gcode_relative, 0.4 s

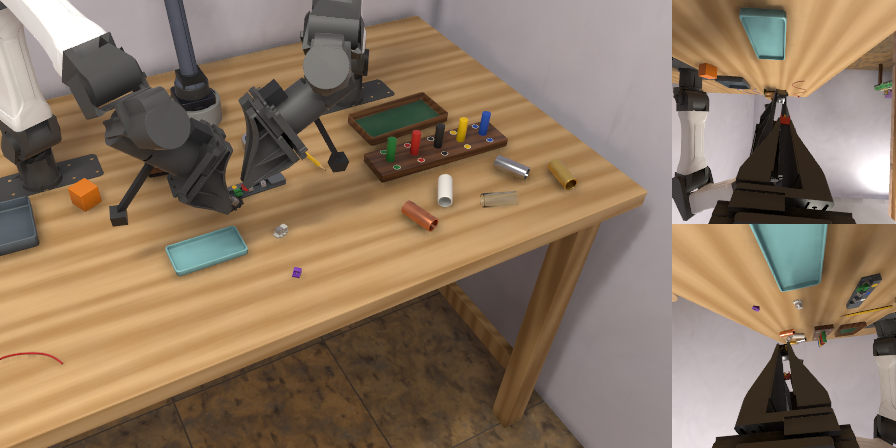R 382 -82 109, 14 74 -65, -99 12 -7, 10. L 389 -40 150, -2 -87 -50, 99 -10 13, 11. Camera 1088 -295 756, -64 36 -68, 47 88 3

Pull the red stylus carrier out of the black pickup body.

T1 G91 G1 X-1.8 Y-4.3 Z-4.6 A-1.5 B1.0 C-0.9 S0.0
T2 G91 G1 X2.3 Y0.2 Z9.5 A-0.7 B-1.1 C0.2 S0.7
